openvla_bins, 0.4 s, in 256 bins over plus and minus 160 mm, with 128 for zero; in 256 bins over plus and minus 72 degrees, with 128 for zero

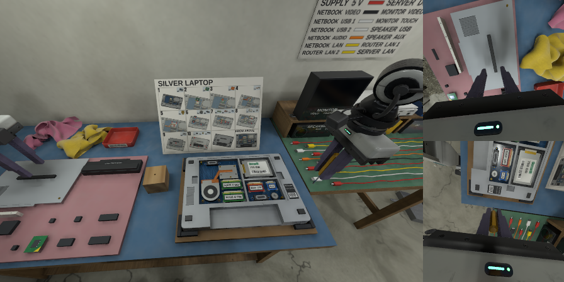R 316 86 436, 0 71 71, -6 -70 71, 17. L -593 87 509, 0 70 71, -1 -71 70, 41. Base. Head 0 45. Camera 1333, 0 -71 -71

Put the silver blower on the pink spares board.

128 128 128 128 128 128 0 216 133 122 128 138 138 151 128 128 128 128 128
